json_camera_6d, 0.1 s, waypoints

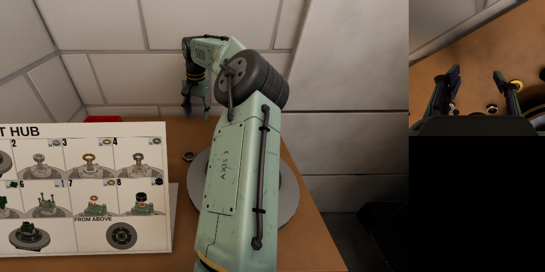R -31 -90 757, 0 76 65, 90 28 -33, 70. Base. Camera 489, 0 -76 -64
{"arm": {"position": [-0.031, -0.090, 0.757], "rotation": [0.434, -0.582, 0.688, 0.901, 0.280, -0.331], "gripper": 0.070}, "base": [0.000, 0.000, 0.000]}

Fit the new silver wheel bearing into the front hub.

{"arm": {"position": [-0.045, -0.089, 0.754], "rotation": [0.433, -0.585, 0.686, 0.901, 0.283, -0.328], "gripper": 0.070}, "base": [0.000, 0.000, 0.000]}
